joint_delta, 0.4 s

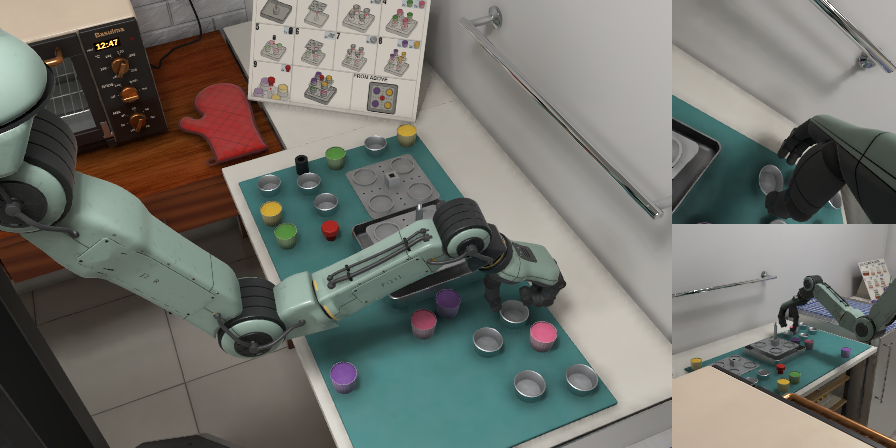R joints -4 26 90 1 -79 -2, 734 67 870, 0 0 -100, 99 10 0, 54, tips 20 20 149, 30 92 150, 8 92 150, -13 49 79. Torso joints 623. Camera 385 -657 1866, 5 69 -72, 99 -13 -6

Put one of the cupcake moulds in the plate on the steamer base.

R499493484498525501501t500500500i500500500r500500500
